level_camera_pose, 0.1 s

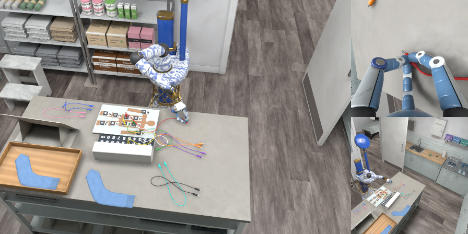R 100 1782 1472, 43 71 -56, -41 71 57, 2, tips 0 -8 143, 10 0 144, -10 0 144. Base. Camera 1796, 1 76 65, 100 -1 0
R525946618543571444459571557002t500500500i500500500m500500500 B500500500

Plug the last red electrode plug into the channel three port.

R525943618543571444458570558018t500518488i472490479m527490480
